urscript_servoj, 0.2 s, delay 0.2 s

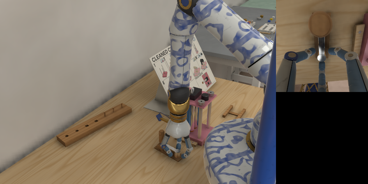R joints -29 49 -3 127 36 5 86, 359 150 26, -1 1 -100, -9 -100 -1, 39, tips 0 -27 147, 24 13 146, -24 14 146. Torso joints 585. Base. Camera -447 560 785, 83 -28 -48, -34 -94 -5
servoj([-0.5024, 0.8576, -0.0495, 2.2217, 0.6248, 0.0809, 1.5027])
rq_move(186)
set_thumb([0.000, -0.027, 0.147])
set_index([0.024, 0.013, 0.146])
set_middle([-0.024, 0.014, 0.146])
set_torso([0.585])
set_base([0.000, 0.000, 0.0000])

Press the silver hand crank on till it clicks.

servoj([-0.4976, 0.8572, -0.0451, 2.2229, 0.6246, 0.0770, 1.5010])
rq_move(201)
set_thumb([0.000, -0.022, 0.147])
set_index([0.020, 0.011, 0.146])
set_middle([-0.021, 0.012, 0.146])
